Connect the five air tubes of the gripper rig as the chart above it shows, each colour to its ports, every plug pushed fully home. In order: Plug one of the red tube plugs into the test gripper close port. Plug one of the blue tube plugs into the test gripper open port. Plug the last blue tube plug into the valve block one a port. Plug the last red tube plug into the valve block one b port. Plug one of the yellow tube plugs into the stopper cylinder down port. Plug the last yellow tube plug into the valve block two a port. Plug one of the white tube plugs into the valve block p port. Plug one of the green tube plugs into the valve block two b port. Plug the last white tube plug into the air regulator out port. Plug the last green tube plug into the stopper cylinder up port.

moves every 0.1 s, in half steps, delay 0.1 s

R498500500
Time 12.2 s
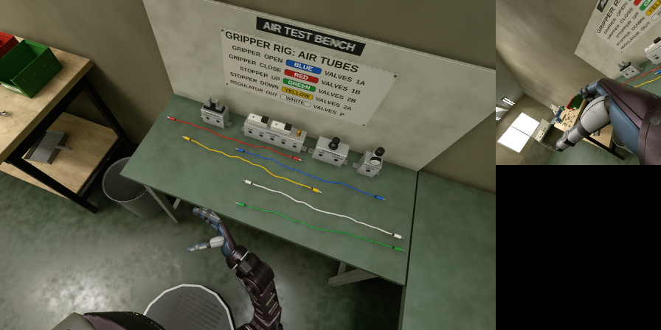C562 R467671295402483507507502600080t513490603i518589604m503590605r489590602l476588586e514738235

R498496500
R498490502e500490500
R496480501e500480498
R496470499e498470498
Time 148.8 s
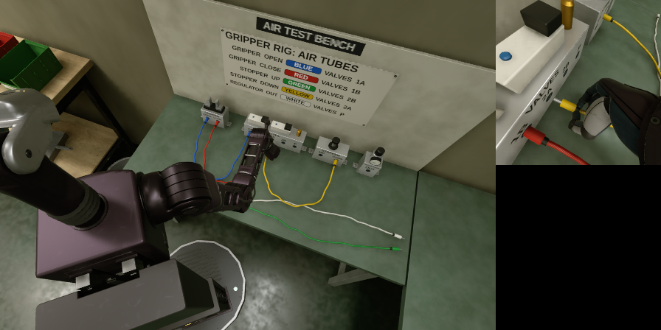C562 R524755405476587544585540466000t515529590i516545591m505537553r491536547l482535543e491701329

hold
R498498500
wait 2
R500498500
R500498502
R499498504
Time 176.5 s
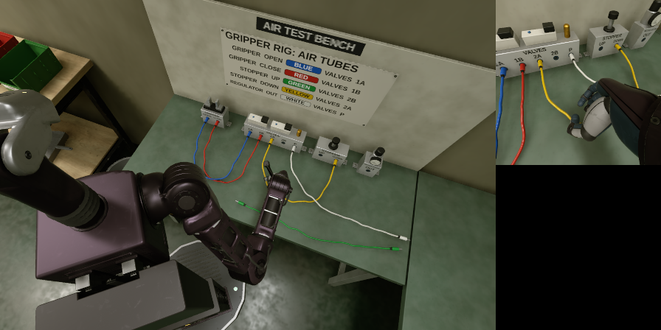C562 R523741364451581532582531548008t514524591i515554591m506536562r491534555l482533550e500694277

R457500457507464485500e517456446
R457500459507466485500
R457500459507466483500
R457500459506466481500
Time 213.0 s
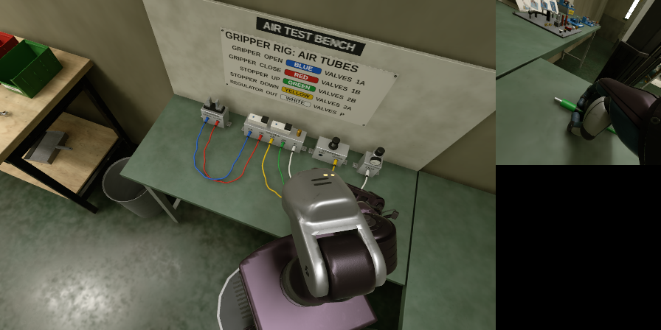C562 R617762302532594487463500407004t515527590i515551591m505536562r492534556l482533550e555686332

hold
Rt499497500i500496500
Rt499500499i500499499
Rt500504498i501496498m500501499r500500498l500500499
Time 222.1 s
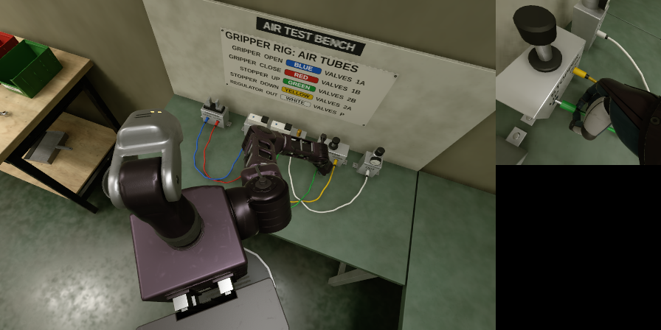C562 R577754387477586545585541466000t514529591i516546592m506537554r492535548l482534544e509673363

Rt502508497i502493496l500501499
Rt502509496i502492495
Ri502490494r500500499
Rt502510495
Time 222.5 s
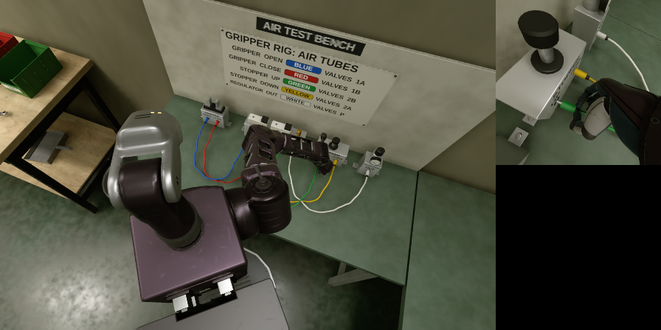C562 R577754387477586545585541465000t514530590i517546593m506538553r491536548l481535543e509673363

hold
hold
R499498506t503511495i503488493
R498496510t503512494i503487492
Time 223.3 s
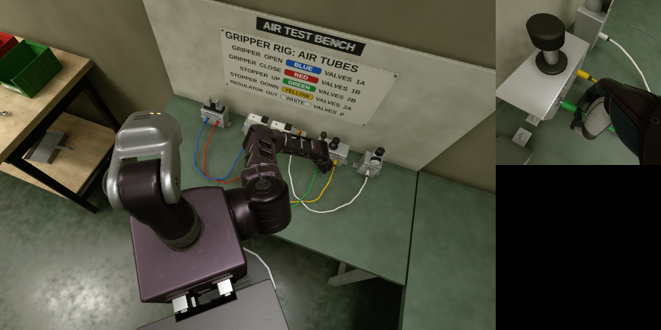C562 R577753389477587544585541465000t512531590i515546592m506538553r491536547l481535543e510672363

R502498523
R504498523
R502498519
hold
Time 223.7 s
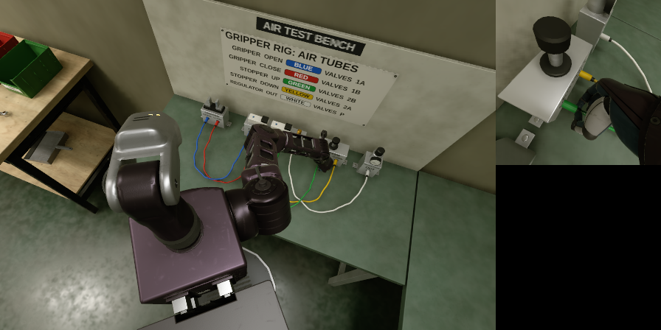C562 R577753390476587544584541465000t512531590i515546592m506538553r491536547l481535543e511672363

hold
hold
R500498510
R498498502
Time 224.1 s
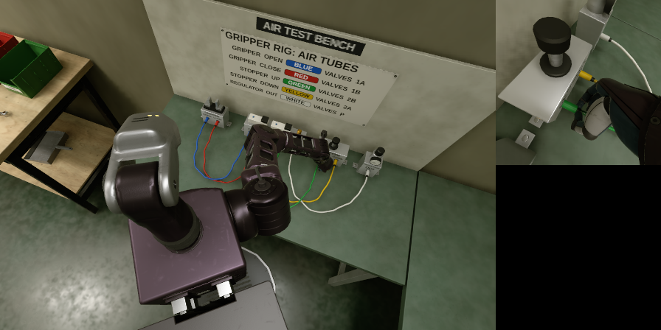C562 R577753390477586544584541465000t512531590i515546592m506538553r491536547l481535543e511672363

R495500495
R494500491500498500500
R494498491
Rt502509496i502490494m500500499
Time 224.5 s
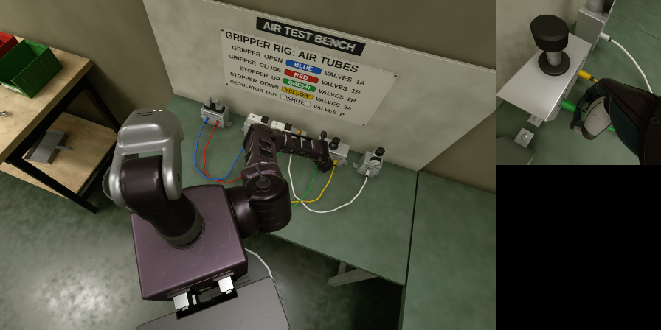C562 R577753389477586545585541466000t514531590i516546592m506538553r491536547l481535543e510673363

Rt502510495i502489493
Rt502512494i502488492
Rt502513493i502487491
hold
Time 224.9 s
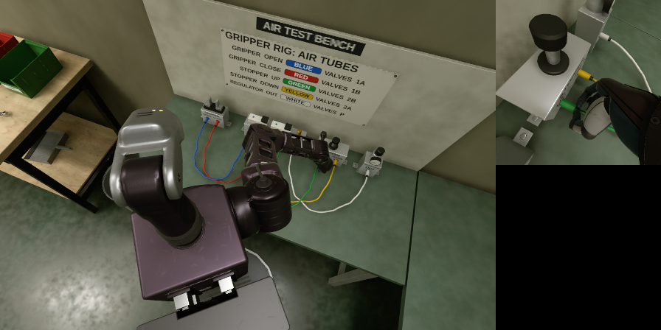C562 R577753389476586544585541466000t515530590i517546592m506538552r491536547l481535543e509673363

hold
Rt501511494i502488492m500500501
Rt501503498i501497496m500499504r500500502l500500501
Rt500494501i499508499m500499507r500497505l501499503
Rt499490501i498513499m500499509r500498507l501498504
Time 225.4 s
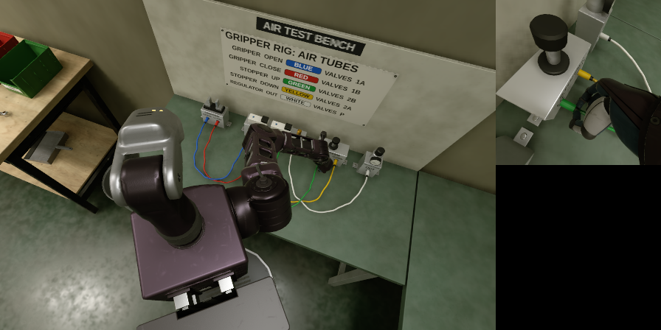C562 R577753389476586544585541466000t515530590i516547592m506537555r491536548l481535543e509673363

Rt499489501i498513500r500499506l501498506
Rt500493500i499507500
Rt500498499
Ri500499500r500500501
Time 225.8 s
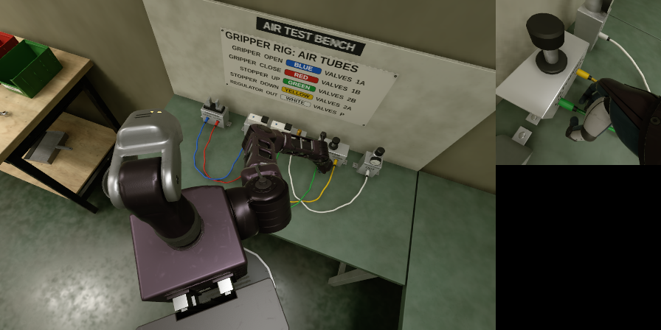C562 R576753388476586544585541466016t514519591i514560591m506537562r491534555l482533550e509673363

R499490494t500501500
R503468482
R500448467501500504500
R487436451506500513500
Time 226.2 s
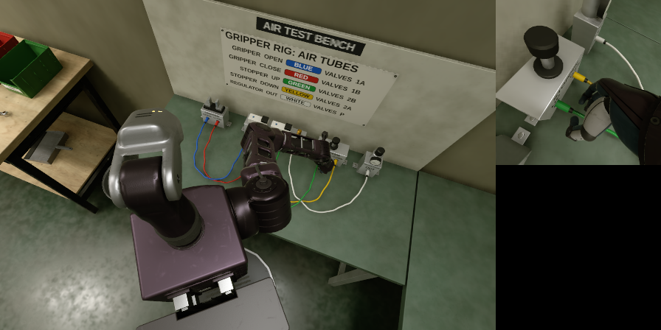C562 R577749386476586545585541466015t514520591i514559591m506537563r491534556l482533550e508672364

R475432440508500520500
R469436439510500522500e500462520
R468446447508498520500e511452525
R473458460506498513500e520452522
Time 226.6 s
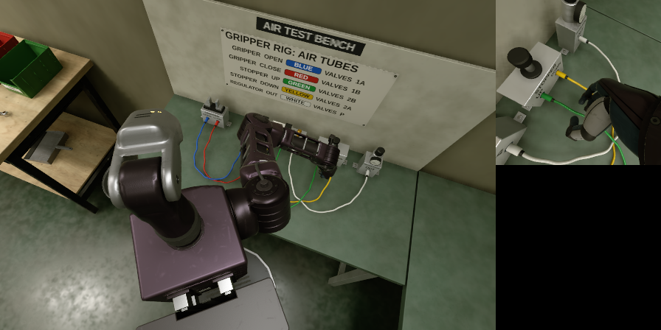C562 R572736374465580550578554468015t514520591i514559591m506537563r491534556l482533550e506665367

R483474474502500509500e521456518
R491488486501500506500e520470512
Re515484505
R498498498
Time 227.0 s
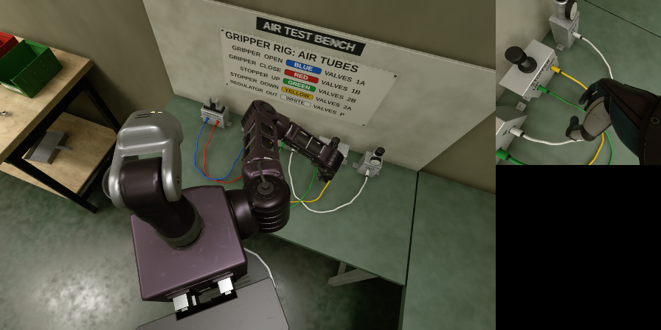C562 R569731370461576551575559470015t514520591i514559591m506537563r491534556l482533550e509656371

hold
hold
hold
hold
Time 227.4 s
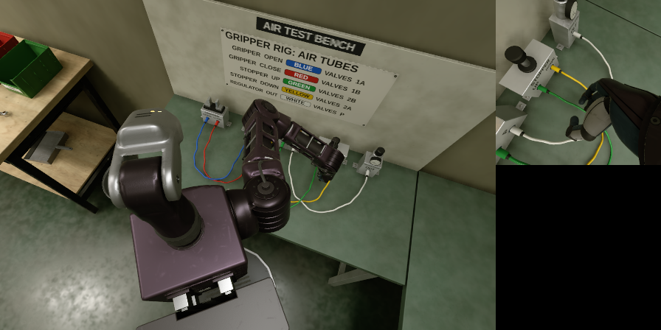C562 R569731370460576551575559470015t514520591i514559591m506537563r491534556l482533550e510656371

hold
hold
hold
hold
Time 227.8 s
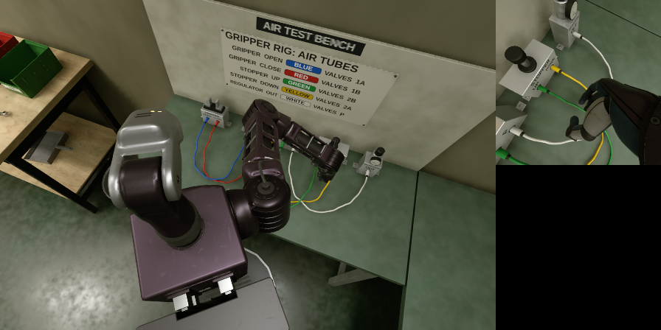C562 R569731370460576551575559470015t514520591i514559591m506537563r491534556l482533550e510656371

done
